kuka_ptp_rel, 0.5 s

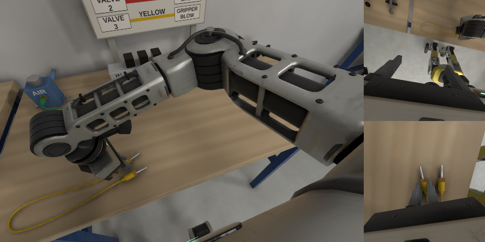R joints 82 -7 -103 89 78 -95 167, 342 58 14, 10 -27 -96, -93 -35 0, 14. L joints 25 123 23 129 -33 102 -135, 199 277 351, 0 0 -100, 0 -100 0, 110. Torso joints 417. Base. Head -20 52. Camera 111 -26 434, 58 -21 -78, -34 -94 0

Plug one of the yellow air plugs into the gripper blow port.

R: PTP_REL {A1 4.18, A2 3.58, A3 4.22, A4 4.84, A5 2.94, A6 -3.61, A7 -1.87}
R: GRIP(0.3)
L: PTP_REL {A1 -0.05, A2 0.12, A3 0.10, A4 0.03, A5 0.09, A6 -0.07, A7 0.03}
